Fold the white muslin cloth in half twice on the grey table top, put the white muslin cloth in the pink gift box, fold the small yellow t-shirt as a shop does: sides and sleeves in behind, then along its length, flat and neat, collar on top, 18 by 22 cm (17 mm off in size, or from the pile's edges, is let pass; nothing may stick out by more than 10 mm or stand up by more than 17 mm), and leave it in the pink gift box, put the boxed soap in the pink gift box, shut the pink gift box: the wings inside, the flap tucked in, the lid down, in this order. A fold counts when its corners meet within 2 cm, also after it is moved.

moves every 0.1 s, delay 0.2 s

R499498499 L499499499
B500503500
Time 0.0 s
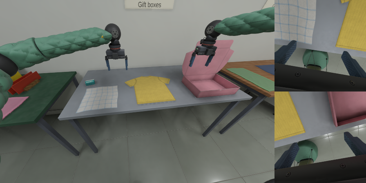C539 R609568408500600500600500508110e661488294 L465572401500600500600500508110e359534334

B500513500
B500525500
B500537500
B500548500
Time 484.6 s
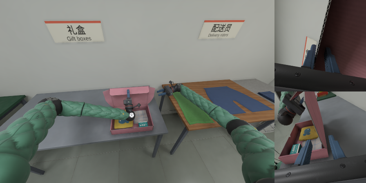C539 R550649428404526488488500599041e645623315 L478625411490447584494585553029e373600336

L499493495500499500512
L499494495
L499494496500500500507
L499494496
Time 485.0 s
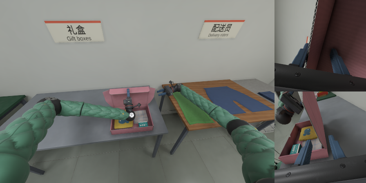C539 R550649428404526488488500599041e645623315 L479622409490447584494585553053e373599336

L499494496
hold
hold
hold
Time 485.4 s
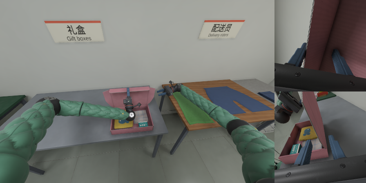C539 R550649428404526488488500599041e645623314 L479621408490447584494585553060e372598335

hold
hold
L499500499
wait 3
L499497497500500500510
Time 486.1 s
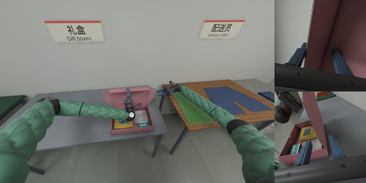C539 R550649428404526488488500599041e645623315 L479621408490447584494585553060e372598335

L499495496500500500520
L499493496
L500493496e501506498
hold
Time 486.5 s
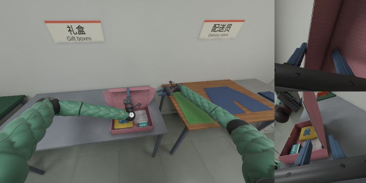C539 R550649428404526488488500599041e645623314 L479620407490447584494585553074e371598335

L499498497
hold
hold
hold
L501503487499501499500
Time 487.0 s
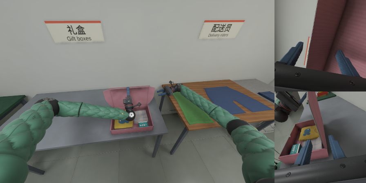C539 R550649428404526488488500599041e645623314 L479619407490447584494585553080e371599334

L502508474498502498497e498518491
L503513466495504497500
L501515466493506496500
L497511475491508495500
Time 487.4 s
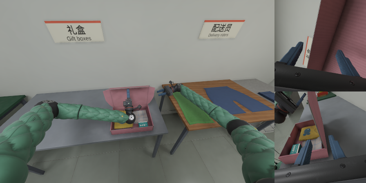C539 R550649428404526488488500599041e645623314 L480622398491451587497587549077e368604331

L493507486489510493494
L487504492487511492500e474489486
L483504492486511492500
L479503491487511493500
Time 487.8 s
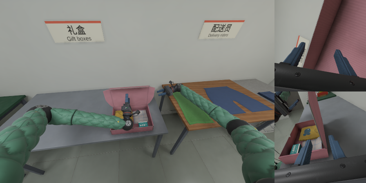C539 R550649428404526488488500599041e645623315 L478627392499465594511593535071e360604325

L477503491487511493495
L475503492487511493500e463478475
L474503492487511492497e464475474
L472504493487512492500e463474469
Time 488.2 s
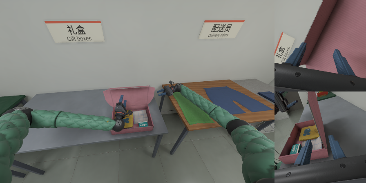C539 R550649428404526488488500599041e645623315 L470628389510481598524596516066e348599317

L472504493486512492497e464473467
L472504495487511493500
L474504495487511493500
L474504497486512493500
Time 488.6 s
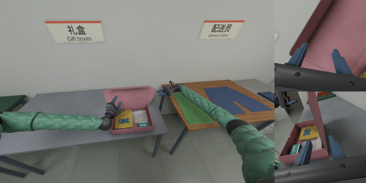C539 R551649428404526488488500599041e646623315 L458630386527500596536593490060e330586301

L475505497486512492496
R499497499 L473505498487511492500e479481468
L472506499487511493497e481481470
R499496498501500500500 L471505501487511493500
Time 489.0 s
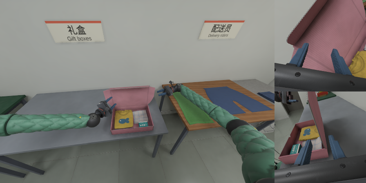C539 R551649428404526488488500599041e646623315 L448633385543514589543584466056e319577285

R499497498 L472506501486512493500
R499496498 L471506501486512492500
R499496498500500500497 L474505501487511493496
L480504501490509494500
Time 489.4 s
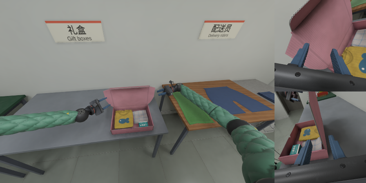C539 R550648428404526488488499599041e646623315 L436636386559525577544570444053e312573271

R500497499 L487502501493506496500
L491503500495504497500
R501497499 L492501501495504498500
L490502501495505498500e503528490
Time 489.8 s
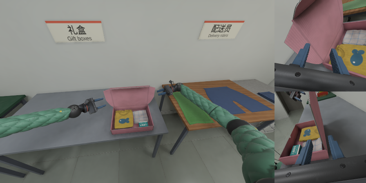C539 R550647428404526488488499599038e646623315 L429637387568529567542560432049e310578263

R500496498 L487501502492507496497e504532489
R499496498501500500500 L483504502489509494495e506532493
R499496498 L481503504487510492500
R499496498 L484502507487511492500
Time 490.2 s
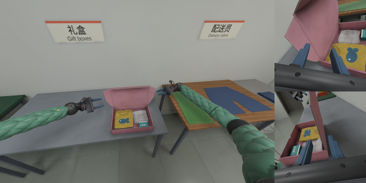C539 R550647428404526488488499599038e646623315 L424639388574533559539551423049e310585258

R499495498 L484503513487511492500
R499493498501500500500 L483502519487511492496
R499492498 L484502523487511492500
R498492497 L486502524487511493497
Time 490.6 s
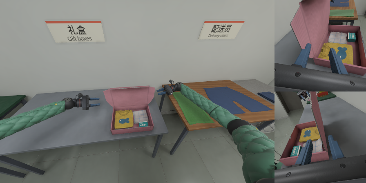C539 R549645428404526489488499599038e647622315 L417641393586532540530531410040e313592260

R499494497 L491502527488511493500
R500496498 L495502529489510494500
L503501526491507495500
L508500519494505497500
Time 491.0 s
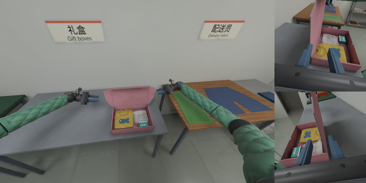C539 R549643427404526489488498599038e648622315 L411643403594528520518511402037e319597272

R501498498501500500500 L508499509
L504498502
hold
L500498499
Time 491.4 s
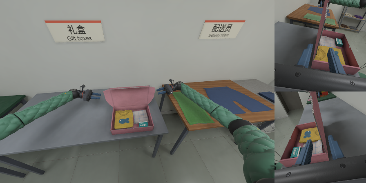C539 R549643426404526489488497599038e648622314 L413643410596525512512503401037e325601283

hold
hold
L501499500
R501500500 L502499500
